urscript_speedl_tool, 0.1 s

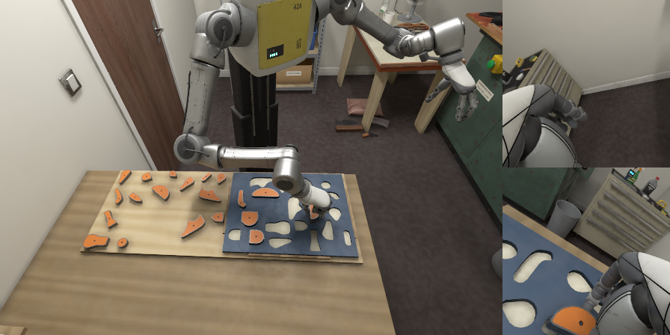R 180 804 485, 0 100 2, 98 0 -19, 17, tips 15 27 134, 17 73 135, 7 48 68, -11 47 60. L 622 575 732, 0 100 0, -51 0 86, 104, tips 9 10 133, 25 -112 135, 6 -113 135, -11 -113 131. Base. Camera 1737, -4 75 65, 100 6 0

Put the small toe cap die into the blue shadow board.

speedl(in_tool([0.003, -0.007, 0.031, 0.00, 0.00, 0.00]), a=5) # right
rq_move(251) # right
set_thumb([0.000, 0.000, 0.000]) # right
set_index([0.000, 0.000, 0.000]) # right
set_middle([0.000, 0.000, 0.000]) # right
set_ring([0.000, 0.000, 0.000]) # right
speedl(in_tool([0.003, 0.000, -0.001, 0.00, 0.00, 0.00]), a=5) # left
rq_move(0) # left
set_thumb([0.000, 0.000, 0.000]) # left
set_index([0.000, 0.000, 0.000]) # left
set_middle([0.000, 0.000, 0.000]) # left
set_ring([0.000, 0.000, 0.000]) # left
set_base([0.000, 0.000, 0.00])
